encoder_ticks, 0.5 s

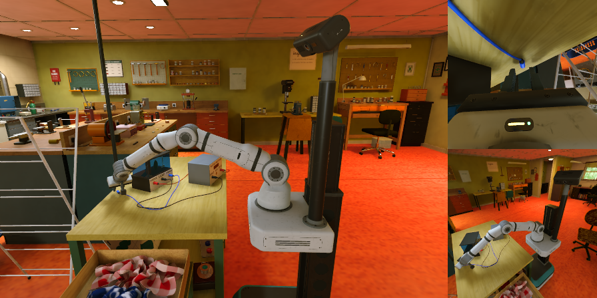R joints 5 64 58 -58 38 88, 867 -185 31, 45 -56 -70, 78 62 0, 29. Torso joints 490. Base. Camera 224 998 569, 5 -96 -26, -100 -5 -1
2103,2775,2709,1392,2482,3044,29,490,0,0,2048

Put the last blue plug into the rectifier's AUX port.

2103,2790,2707,1379,2475,3061,29,490,0,0,2048
